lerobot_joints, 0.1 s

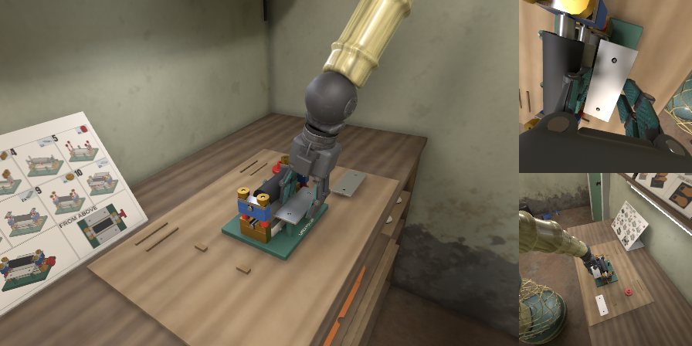R joints 139 24 18 121 -80 -31 -10, 675 -223 92, 22 -4 -97, -96 19 -23, 55. Torso joints 609. Base. Camera 519 302 464, 38 -79 -48, -91 -40 -5
{"j1.pos": 139.1, "j2.pos": 23.8, "j3.pos": 17.7, "j4.pos": 121.3, "j5.pos": -80.0, "j6.pos": -30.9, "j7.pos": -9.6, "grip.pos": 49, "t1.pos": 609.0, "forward.pos": 0.0, "left.pos": 0.0, "turn_left.pos": 0.0}

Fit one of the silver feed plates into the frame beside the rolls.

{"j1.pos": 140.2, "j2.pos": 24.7, "j3.pos": 18.2, "j4.pos": 122.2, "j5.pos": -79.7, "j6.pos": -32.0, "j7.pos": -9.9, "grip.pos": 49, "t1.pos": 609.5, "forward.pos": 0.1, "left.pos": 0.1, "turn_left.pos": 0.0}
